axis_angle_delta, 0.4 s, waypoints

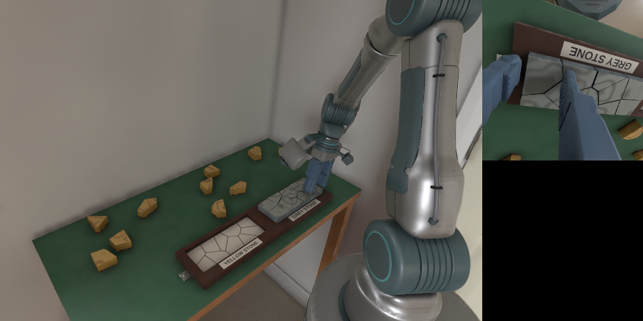R 305 -289 52, 8 18 -98, 26 95 19, 51. Base. Camera 98 477 643, 42 -72 -55, -84 -53 5

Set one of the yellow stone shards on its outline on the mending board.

position: 2.1 -1.0 2.1; rotation: -0.11 0.01 0.99 9.6; gripper: 6.1
base: 0.0 0.0 0.0
